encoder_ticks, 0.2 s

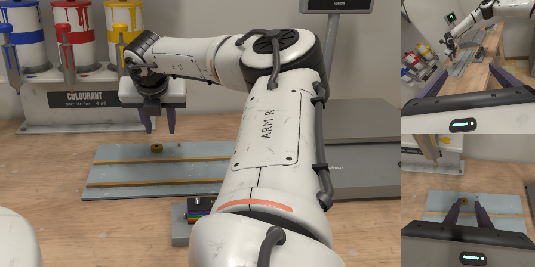R joints 109 35 -118 64 -97 57 52, 726 -347 88, 55 -18 -81, -31 -95 1, 42. L joints 59 37 -21 141 -97 77 4, 362 15 279, 39 -84 -38, -91 -29 -30, 128. Torso joints 315. Camera -45 -192 458, 85 -28 -44, -31 -95 1
3283,2444,703,2779,948,2697,2644,42,2722,2472,1807,3650,939,2929,2091,128,315

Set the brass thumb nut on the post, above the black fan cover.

3243,2430,737,2701,993,2653,2497,42,2722,2473,1808,3650,939,2929,2091,128,315
